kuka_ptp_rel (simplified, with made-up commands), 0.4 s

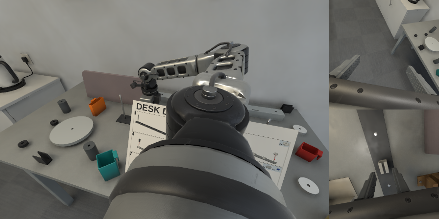R joints 90 106 -107 100 -93 74 -5, 256 -565 822, 0 -1 -100, -2 -100 1, 38. L joints 151 70 -129 116 -75 55 14, 472 249 1126, 62 -36 -70, -50 -87 0, 110. Torso joints 366. Base. Head -75 38. Camera 62 -83 1251, 20 -76 -62, -97 -26 0

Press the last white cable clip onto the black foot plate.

R: PTP_REL {A1 0.00, A2 -0.02, A3 -0.04, A4 -0.08, A5 0.04, A6 -0.05, A7 -0.07}
L: PTP_REL {A1 0.01, A2 -0.06, A3 0.01, A4 0.03, A5 -0.02, A6 -0.01, A7 0.08}
SET_base({forward 0.1, left 0.0, turn_left -2.33})
